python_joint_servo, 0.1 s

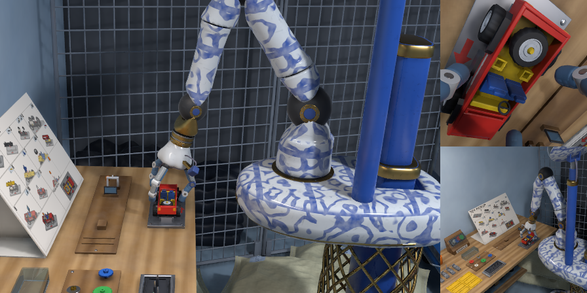R joints 8 26 3 141 -20 -4 10, 422 -22 58, 29 2 -96, 95 7 29, 87, tips 0 -54 147, 43 26 146, -43 25 146. Torso joints 540. Base. Camera 317 1403 765, -3 -93 -37, -100 1 5
arm.servo_j([0.146, 0.460, 0.056, 2.455, -0.354, -0.067, 0.182])
arm.gripper.move(0.087)
arm.move_thumb(0.000, -0.054, 0.147)
arm.move_index(0.043, 0.026, 0.146)
arm.move_middle(-0.043, 0.025, 0.146)
torso.move(0.540)
base.move(0.000, 0.000, 0.000)

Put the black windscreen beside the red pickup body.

arm.servo_j([0.150, 0.428, 0.062, 2.463, -0.355, -0.048, 0.183])
arm.gripper.move(0.084)
arm.move_thumb(0.000, -0.050, 0.146)
arm.move_index(0.043, 0.025, 0.147)
